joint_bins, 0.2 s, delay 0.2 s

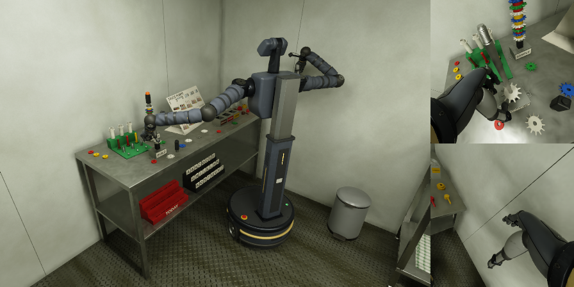R joints 108 98 -63 133 -95 108 -123, 330 -430 1184, 0 0 -100, 87 -50 0, 96, tips 15 -12 123, 21 106 124, 4 106 125, -13 107 122, -28 104 102. L joints 110 127 -107 58 117 -68 -39, 122 767 907, 12 -33 -94, -87 -50 6, 30, tips 15 -16 107, 16 -79 107, 6 -44 74, -10 -40 65, -21 -39 59. Torso joints 700. Base. Camera -1304 966 1613, 82 -35 -46, -38 -92 2

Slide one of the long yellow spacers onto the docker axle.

128 129 128 128 128 127 127 255 128 128 128 128 128 128 128 128 128 128 128 128 128 128 128 114 105 151 91 128 107 120 81 128 128 128 128 128 128 128 128 128 128 128 128 128 128 128 128 128 128 128
